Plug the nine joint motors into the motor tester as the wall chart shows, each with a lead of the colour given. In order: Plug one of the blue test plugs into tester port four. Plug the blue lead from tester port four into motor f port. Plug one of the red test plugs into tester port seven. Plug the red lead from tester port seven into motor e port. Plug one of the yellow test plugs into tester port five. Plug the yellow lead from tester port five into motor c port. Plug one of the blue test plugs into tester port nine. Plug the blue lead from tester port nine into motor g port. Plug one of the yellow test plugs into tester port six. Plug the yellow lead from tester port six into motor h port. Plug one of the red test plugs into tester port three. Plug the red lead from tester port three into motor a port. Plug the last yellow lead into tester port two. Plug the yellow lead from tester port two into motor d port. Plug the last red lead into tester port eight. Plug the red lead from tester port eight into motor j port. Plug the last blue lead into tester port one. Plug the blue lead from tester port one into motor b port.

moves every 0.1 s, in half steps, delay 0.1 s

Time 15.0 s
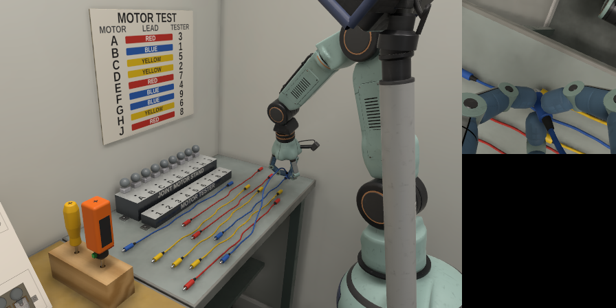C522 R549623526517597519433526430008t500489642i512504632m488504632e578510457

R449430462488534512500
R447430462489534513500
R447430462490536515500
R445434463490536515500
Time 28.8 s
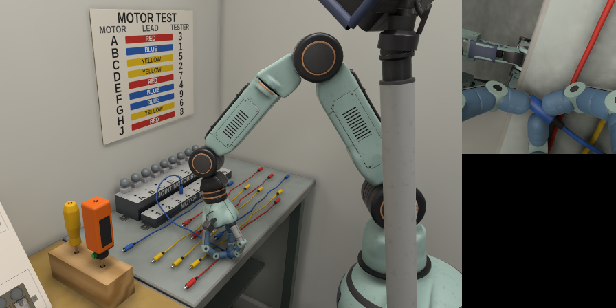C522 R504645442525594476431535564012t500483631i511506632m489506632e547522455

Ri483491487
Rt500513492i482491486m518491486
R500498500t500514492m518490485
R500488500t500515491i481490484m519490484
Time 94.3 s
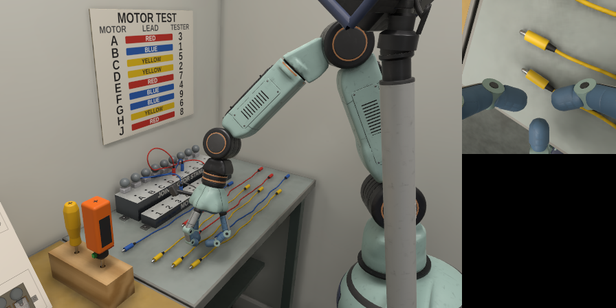C522 R485633437481594472555534576024t500480633i518510633m483510633e561515453

R488538483501494503500
R490536484
R494530488500498500500
R498524495
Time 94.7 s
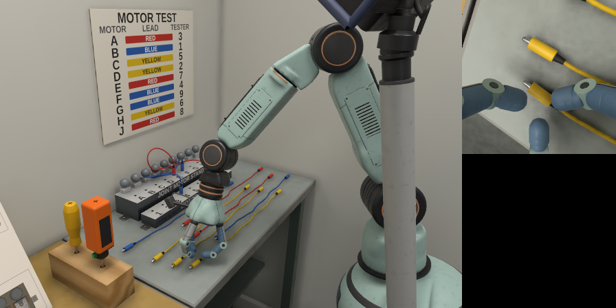C522 R483640433480594472552534578024t500480633i518510633m483510633e555517453

R498520499
R500518500
R500512500
hold
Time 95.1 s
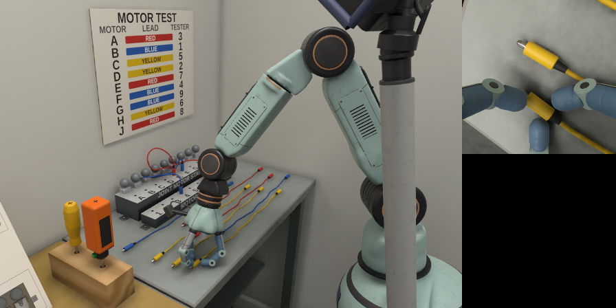C522 R483645433481594472552534578024t500480633i518510633m483510633e551520453

Ri500501500
hold
hold
hold
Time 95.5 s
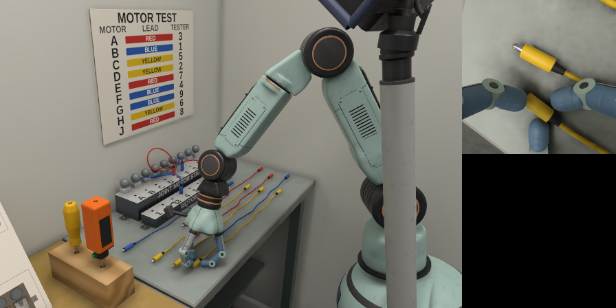C522 R483645433481594472552534578023t500480633i518509632m483509632e551520453

Ri496498500m504498500
hold
Ri496498500m504498500
Ri496498500m504498500
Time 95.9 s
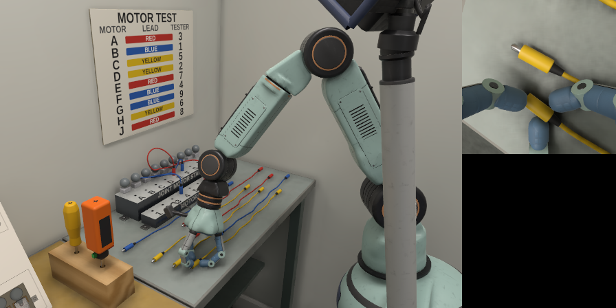C522 R483645433481594472552534578019t500480632i515508632m486508632e551520453

Ri496498500m500501500
Ri496498500
Rt500503499i496499498m504498498
Rt500509495i489495492m512493492
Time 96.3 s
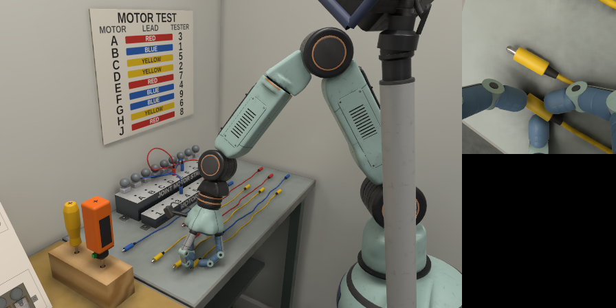C522 R483645433480594472552534578016t500480633i512506633m487507632e551520453

Rt500515491i483491485m519489486
Rt500515491i482490484m519489484
Rm519489484
Ri482490484
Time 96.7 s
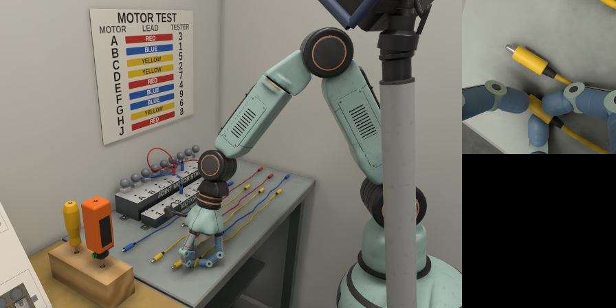C522 R483645433480594472552534578012t500482632i511505631m489506631e551520453

Rt500515490m520490484
hold
R500500500
R502492501
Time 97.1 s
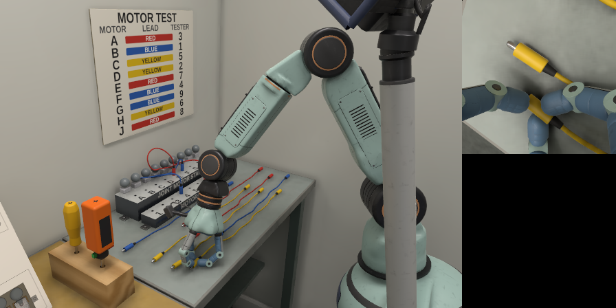C522 R483645433480594472552534578012t500482632i511505631m489506631e551520453

R504480506
R512462517
R517452526
R513466519
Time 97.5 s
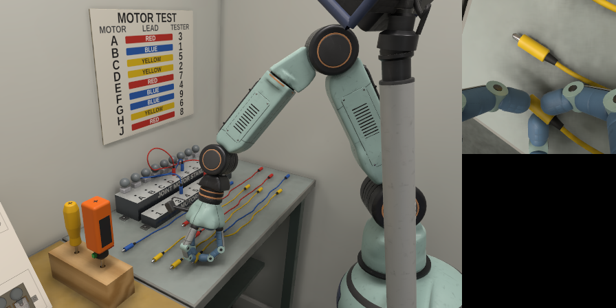C522 R484639435480594472552534578011t500483632i511504631m489506631e558516453

hold
R500500500
hold
hold
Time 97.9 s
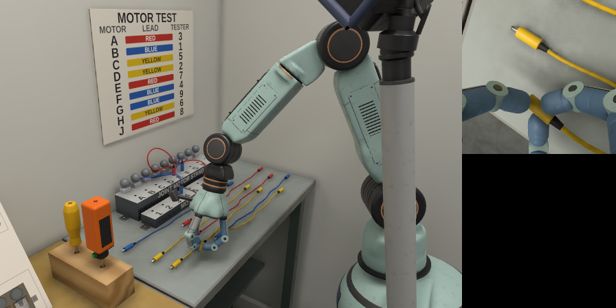C522 R486636437481594472552534578011t500483632i511504631m489506631e559516453

Rt500506503i481491484m520489484
Rt500507506i487494491m513493491
hold
Ri486498491m513497491
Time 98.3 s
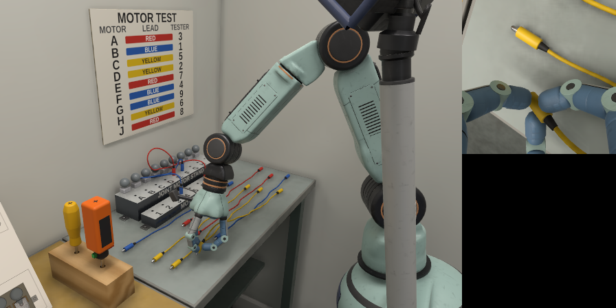C522 R486636437481594472552534578009t500485639i512502632m489503632e559516453

Rt500506500
Rt500506501m513497491
Rt500506501i489498493m511497493
hold
